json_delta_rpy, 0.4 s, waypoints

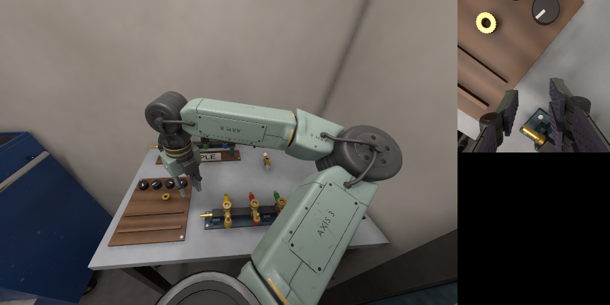R 551 2 85, 0 0 -100, 43 -90 0, 32. Base. Camera 237 -26 468, 73 -23 -64, -30 -95 0

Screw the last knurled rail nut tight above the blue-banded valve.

{"arm": {"position": {"x": 42.3, "y": 85.9, "z": -34.4}, "rotation": {"roll": 0.4, "pitch": -0.2, "yaw": 25.4}}, "base": {"forward": -0.2, "left": 0.2, "turn_left": 0.0}}
